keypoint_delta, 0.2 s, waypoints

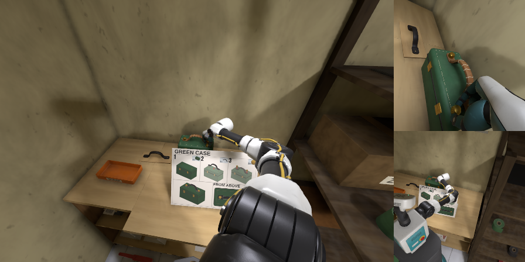R 64 628 691, 0 100 0, -60 0 80, 6, tips 15 32 125, 15 61 126, 6 45 64, -10 42 57, -22 42 52. Base. Head -54 37. Camera 1568, 0 60 80, 100 0 0

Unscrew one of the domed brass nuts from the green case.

R500500500496500505503500496t500500500i500500500m500499500r501499501l500500500 B500500500 E502500
